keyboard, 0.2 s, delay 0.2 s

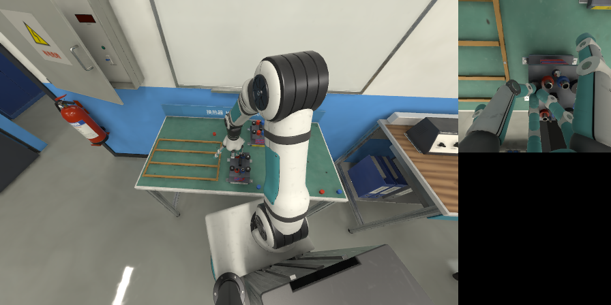R 23 712 495, 0 100 0, 55 0 -84, 5, tips 0 -10 145, 98 -32 140, 7 8 145, -7 8 145, -100 -33 140. Base. Camera 828, 0 82 58, 100 0 0

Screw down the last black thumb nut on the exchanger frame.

> q22 x1 thumb 0 4 -1 index 1 0 -1 middle -2 -3 -2 ring 2 -3 -2 little -1 0 -1
